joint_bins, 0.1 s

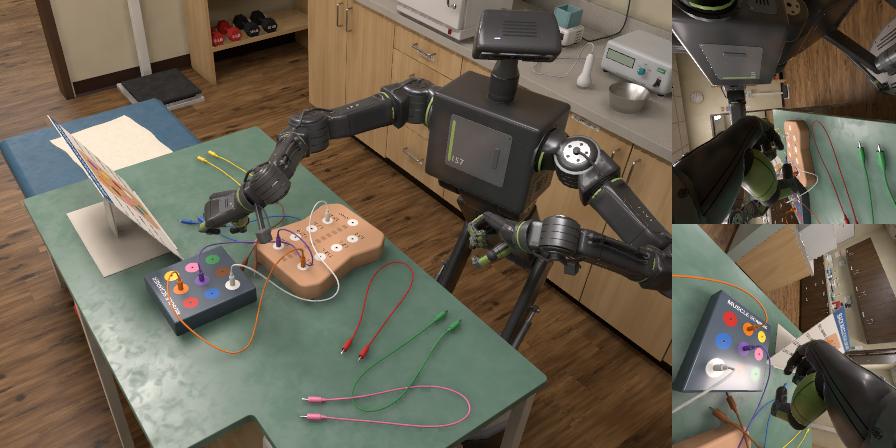R joints 90 22 -77 53 36 -108 52, 626 -319 1060, -32 -35 -88, 73 -68 0, 9, tips 18 29 106, 18 64 107, 6 43 74, -10 40 66, -21 39 59. L joints 54 65 -38 120 129 -74 -109, 365 147 1088, 44 -59 -68, 80 60 -1, 12, tips 18 -28 106, 18 -66 107, 7 -44 74, -10 -41 66, -21 -39 60. Torso joints 432. Base. Camera 1345 589 1989, -60 -50 -62, -64 77 1

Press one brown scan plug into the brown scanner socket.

125 131 131 134 132 120 150 25 128 128 128 128 128 128 128 128 128 128 128 128 128 128 128 128 128 128 128 128 128 128 32 128 128 128 128 128 128 128 128 128 128 128 128 128 128 128 128 128 128 128
